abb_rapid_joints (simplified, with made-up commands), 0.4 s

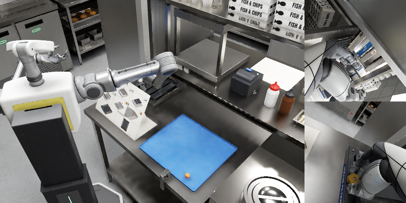R joints -2 101 -50 104 -35 1 124, 435 -543 922, 0 0 -100, 98 18 0, 21, tips 16 33 134, 26 69 136, 7 70 136, -11 47 60. L joints 47 17 -14 80 111 -69 119, 701 -57 1210, -7 -78 62, 2 63 78, 50, tips 13 -17 134, 26 -84 135, 7 -84 135, -11 -44 71. Torso joints 823. Base. Camera -1048 -313 2113, 75 -15 -65, -23 -97 -5
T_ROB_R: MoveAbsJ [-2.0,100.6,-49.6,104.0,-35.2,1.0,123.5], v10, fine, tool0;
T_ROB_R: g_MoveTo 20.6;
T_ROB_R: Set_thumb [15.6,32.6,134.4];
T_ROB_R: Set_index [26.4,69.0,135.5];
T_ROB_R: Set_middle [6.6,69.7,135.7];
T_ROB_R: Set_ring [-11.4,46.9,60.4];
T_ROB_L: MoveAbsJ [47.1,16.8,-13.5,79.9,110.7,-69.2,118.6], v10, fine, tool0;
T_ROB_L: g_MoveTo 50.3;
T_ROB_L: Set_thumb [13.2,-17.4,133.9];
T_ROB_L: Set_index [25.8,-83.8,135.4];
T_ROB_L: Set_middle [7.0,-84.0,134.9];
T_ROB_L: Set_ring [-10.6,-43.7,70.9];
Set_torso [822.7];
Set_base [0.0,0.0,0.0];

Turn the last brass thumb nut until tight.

T_ROB_R: MoveAbsJ [-13.3,94.4,-28.3,95.0,-36.2,26.2,101.9], v300, fine, tool0;
T_ROB_R: g_MoveTo 24.9;
T_ROB_R: Set_thumb [14.9,29.7,133.8];
T_ROB_R: Set_index [26.1,72.4,135.3];
T_ROB_R: Set_middle [6.6,72.9,135.7];
T_ROB_R: Set_ring [-11.4,46.0,62.4];
T_ROB_L: MoveAbsJ [47.1,16.6,-13.5,79.6,110.6,-69.3,118.3], v10, fine, tool0;
T_ROB_L: Set_thumb [12.7,-17.7,133.6];
T_ROB_L: Set_index [25.8,-84.6,135.4];
T_ROB_L: Set_middle [6.9,-84.8,134.8];
T_ROB_L: Set_ring [-10.6,-43.9,70.6];
Set_torso [824.7];
